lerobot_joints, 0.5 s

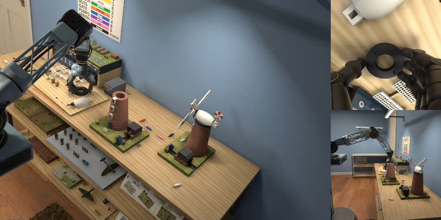R joints -8 66 31 74 -36 51 -88, 786 358 35, -2 1 -100, -72 70 2, 83, tips 0 -56 176, 30 40 178, 0 50 178, -30 39 178. Torso joints 578. Base. Camera -250 -865 1106, 70 41 -58, 60 -78 18
{"j1.pos": -8.4, "j2.pos": 65.9, "j3.pos": 31.1, "j4.pos": 74.0, "j5.pos": -36.3, "j6.pos": 50.6, "j7.pos": -88.1, "grip.pos": 54, "thumb_x.pos": 0.0, "thumb_y.pos": -55.8, "thumb_z.pos": 175.5, "index_x.pos": 30.3, "index_y.pos": 39.7, "index_z.pos": 177.8, "middle_x.pos": 0.0, "middle_y.pos": 50.3, "middle_z.pos": 178.4, "ring_x.pos": -30.3, "ring_y.pos": 39.3, "ring_z.pos": 177.8, "t1.pos": 578.0, "forward.pos": 0.0, "left.pos": 0.0, "turn_left.pos": 0.0}

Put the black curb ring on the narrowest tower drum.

{"j1.pos": -7.7, "j2.pos": 64.7, "j3.pos": 32.3, "j4.pos": 74.4, "j5.pos": -36.1, "j6.pos": 52.0, "j7.pos": -88.3, "grip.pos": 44, "thumb_x.pos": 0.0, "thumb_y.pos": -42.6, "thumb_z.pos": 175.5, "index_x.pos": 30.3, "index_y.pos": 36.4, "index_z.pos": 177.5, "middle_x.pos": 0.0, "middle_y.pos": 37.4, "middle_z.pos": 177.4, "ring_x.pos": -30.3, "ring_y.pos": 36.6, "ring_z.pos": 177.7, "t1.pos": 578.5, "forward.pos": 0.0, "left.pos": 0.0, "turn_left.pos": 0.0}
